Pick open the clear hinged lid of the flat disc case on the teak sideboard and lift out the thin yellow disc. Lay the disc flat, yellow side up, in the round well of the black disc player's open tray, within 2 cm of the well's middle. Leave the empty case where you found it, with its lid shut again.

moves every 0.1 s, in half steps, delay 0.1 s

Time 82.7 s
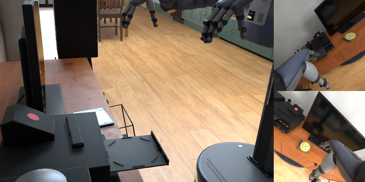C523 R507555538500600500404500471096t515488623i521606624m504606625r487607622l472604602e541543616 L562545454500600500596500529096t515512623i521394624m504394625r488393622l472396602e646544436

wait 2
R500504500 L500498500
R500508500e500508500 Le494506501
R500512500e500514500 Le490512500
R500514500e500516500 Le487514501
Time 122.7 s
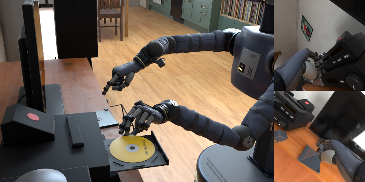C523 R486619520472595486414469459000t533578595i529610621m505540564r490537559l478537554e540594614 L498614439449545426526589537020t515472624i524435625m507439623r490460566l479461560e603648490

R489514526 L509494484m499492504e502492480
R483524537 L501488508m499491504e497488480
R478532551 L498482538m499492503e495486479
R478536551 L515486558m500498500e508500486
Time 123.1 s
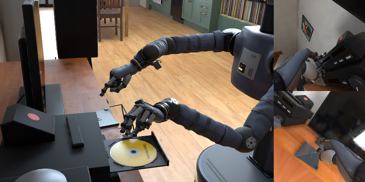C523 R483624527472595487415469458000t533578595i529610621m505540564r490537559l478537554e540597621 L499612441451545426525589538024t515472624i524435625m506431627r490460566l479461560e603645486

R483534542 L540492561m500502499e524520500
R490520525 L553498553m500503499e532530511
L552498540e530528509
L533500523
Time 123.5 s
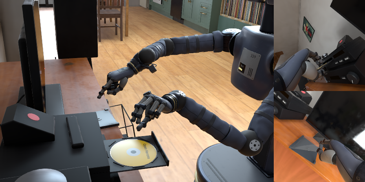C523 R480629533472595487414469459000t533578595i529610621m505540564r490537559l478537554e540600627 L509610453450545426525589538023t515472624i524435625m506434625r490460566l479461560e610651487

R500500500
R500500500
R501500498 L501500498
R501502498
R496516499
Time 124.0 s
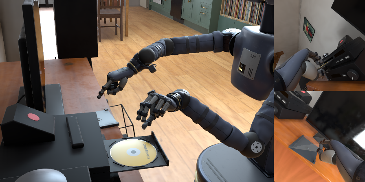C523 R480629533472595487414469459000t533578595i529610621m505540564r490537559l478537554e540600627 L510611454451545426525589538023t515472624i524435625m506434625r490460566l479461560e610651487

R487532501
R482542494
R480546486
R484544478
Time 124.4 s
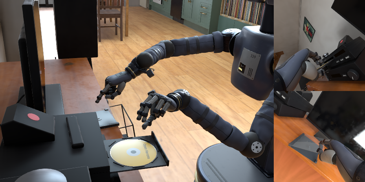C523 R477636532473595487414470459000t533578595i529610621m505540564r490537559l478537554e541604624 L510611453451545426525589538023t515472624i524435625m506434625r490460566l479461560e610651487

R486540478
R490530480
R493520485
R495512489
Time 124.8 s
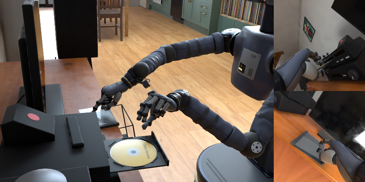C523 R474644528473595487414470458000t533578595i529610621m505540564r490537559l478537554e542607618 L510611453451545426525589538023t515472624i524435625m506434625r490460566l479461560e610651487

R496510492
R493506495
R488502499
R480500500
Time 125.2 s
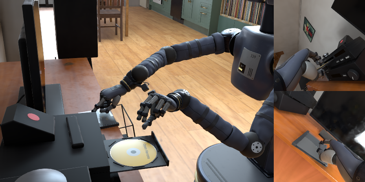C523 R473646526472595487414469458000t533578595i529611621m505540564r490537559l478537554e542608616 L511611453451545426525589538023t515472624i524435625m506434625r490460566l479461560e610651487

R476500500
R478502499500500500500e499490487
R483502500i500498501
hold
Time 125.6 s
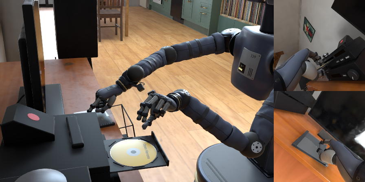C523 R468646526472595486414469458000t533578595i529611621m505540564r490537559l478537554e542606614 L510611453451545426525589538023t515472624i524435625m506434625r490460566l479461560e610651487

R497500500i499498501
hold
hold
R499492502
R499482504500498500500
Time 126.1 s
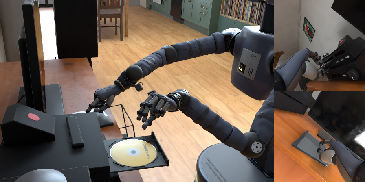C523 R468645526472595486415469458000t533578595i529610622m505540564r490537559l478537554e542606614 L510611453451545426525589538023t515472624i524435625m506434625r490460566l479461560e610651487

R504466515i500499500
R512454528500498500500i500500499
R519450548i500501499
R525452565
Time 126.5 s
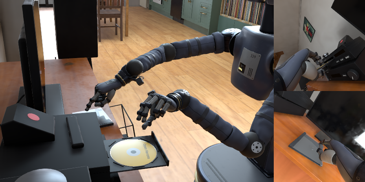C523 R469637531472595486415469457000t533578595i528609621m505540564r490537559l478537554e541603623 L510611453451545426525589538023t515472624i524435625m506434625r490460566l479461560e610651487

R526454573501502498500e499478580
R529456570e502476576
R523466554
R514478535
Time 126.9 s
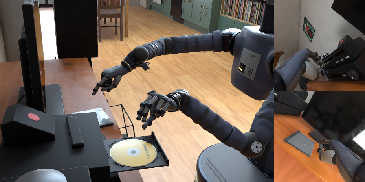C523 R475628546472595486415469458000t533578595i528610621m505540564r490537559l478537554e541599639 L510611453451545426525589538023t515472624i524435625m506434625r490460566l479461560e610652487

R506490516
R502498504500502500500
hold
hold
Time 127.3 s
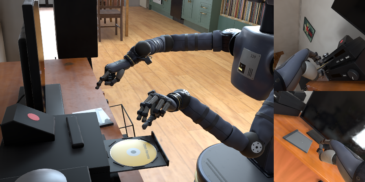C523 R476626549472595486414469459000t533578595i528610621m505540564r490537559l478537554e541598641 L510611453451545426525589538023t515472624i524435625m506434625r490460566l479461560e610652487

R513492509 L511496508t500504500i500495501m500496500
R528484520 L523492519t500513500i500487501m500488500
R542474530 L538488530t500518500i500482500m500483500
R550470536 L546486535
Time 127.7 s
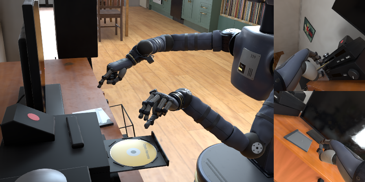C523 R481623552472595487414469459000t533578595i528610621m505540564r490537559l478537554e542598646 L514609456451545426525589538040t515480625i524426626m506426626r490460566l479461560e613653488

R544474531 L551484539
R533480523 L549486538
R516490512e504488515 L539490528
L528492520
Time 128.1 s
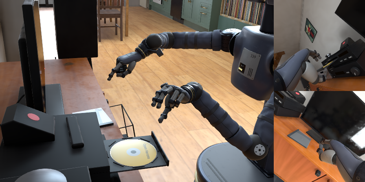C523 R489618558472595486414469459000t533578595i528610621m505540564r490537559l478537554e544596652 L525606464450545426525589538060t515491625i524416625m506416625r490460566l479461560e617657490

R500500500 L515496510
hold
hold
hold
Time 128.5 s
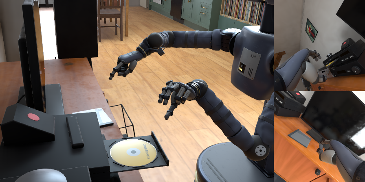C523 R489618559472595487414469459000t533578595i528610621m505540564r490537559l478537554e544595653 L528606466451545426525589538060t515491625i524415625m506416625r490460566l479461560e617657491

hold
hold
hold
hold
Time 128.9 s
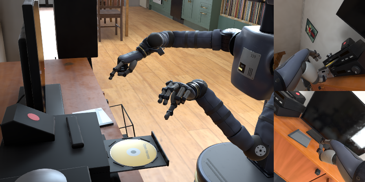C523 R489618559472595487414469459000t533578595i528610621m505540564r490537559l478537554e544595652 L527606466451545426525589538060t515491625i524415625m506416625r490460566l479461560e617657491

hold
hold
hold
hold
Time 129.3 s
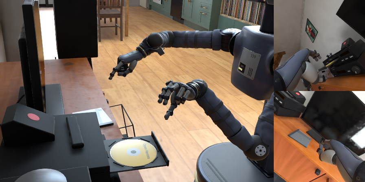C523 R489618559472595487414469459000t533578595i528610621m505540564r490537559l478537554e544595652 L527606466451545426525589538060t515491625i524415625m506416625r490460566l479461560e617657491

done
